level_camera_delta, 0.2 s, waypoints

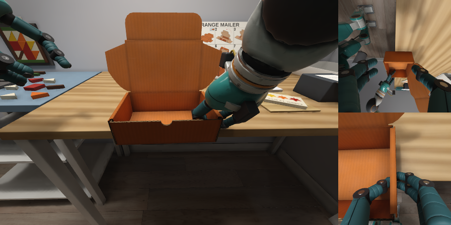R 99 172 236, -4 86 51, 100 1 7, 4, tips 0 -11 144, 12 10 145, -12 9 145. L -229 46 234, 57 82 -1, 2 0 100, 72, tips 0 45 146, 12 -44 147, -12 -44 146. Base. Head 0 32. Camera 999, 0 53 85, 100 0 0

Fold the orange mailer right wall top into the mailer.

R500502500499500500496t500516492i500487495m500488495 Lt500500499i500500500 B531471500
